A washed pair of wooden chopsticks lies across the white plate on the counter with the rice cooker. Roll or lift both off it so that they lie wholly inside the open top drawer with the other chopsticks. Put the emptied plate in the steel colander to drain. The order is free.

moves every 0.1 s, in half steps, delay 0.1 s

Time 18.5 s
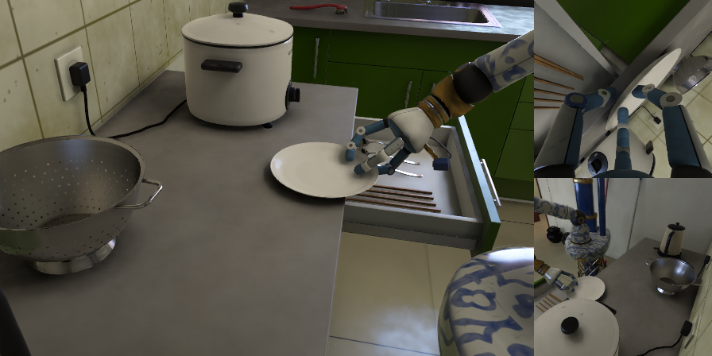C532 R545617442421559480443419485028t500482647i519511647m478513646e636529408

R499500498497500511500t500506500i495497500m504498500
R497498499499500504500t500506500i495497500m504497500
Rt500501499i495497499m504497500
Rt500500499i495497500m504497500
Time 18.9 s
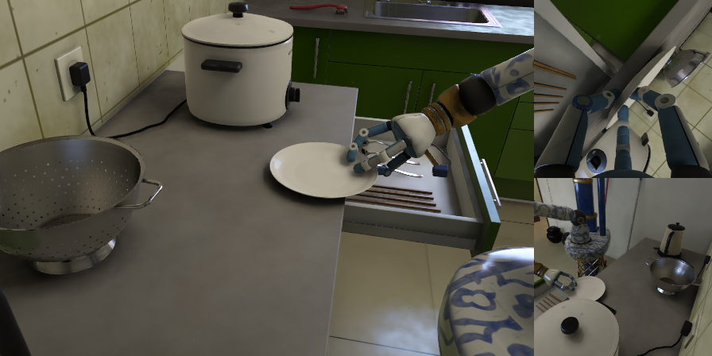C532 R544617442416550479451414487017t500487648i514508647m483510646e640535409

Ri495497500m504498500
Ri496498500m504498500
Ri495497499m504498500
Ri495497499m504498500
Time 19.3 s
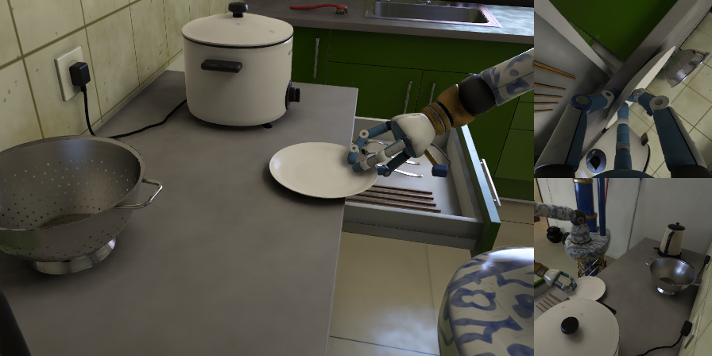C532 R544617442416550479451414487010t500486647i509505647m487508647e640535409

Ri496498500m504497500
Rm504497500
Rm505497500
Rm505497499
Rt500507497i492495495m507496496
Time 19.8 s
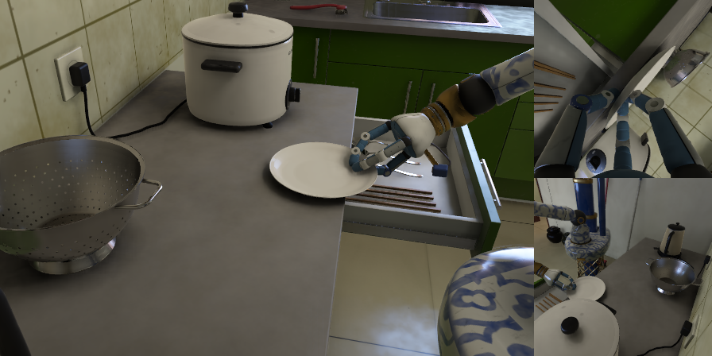C532 R544617442416550479451414487004t500486647i505503648m492504648e640535409

Rt500517491i480488485m519490486
Rt500526484i469482472m529484474
Rt500527482i467481469m531483471
Rt500527482
hold
R499498498
R495486497
R486470494499500498500
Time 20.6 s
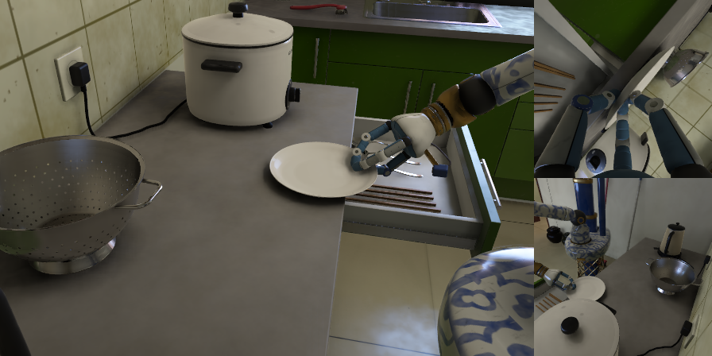C532 R544617442416550479452413487000t500488646i504503646m494502646e641535408

R476452489e482458491
R466436485m530484473e479448486
R456422480t500525484e475444481
R448414474500498500500e472442477
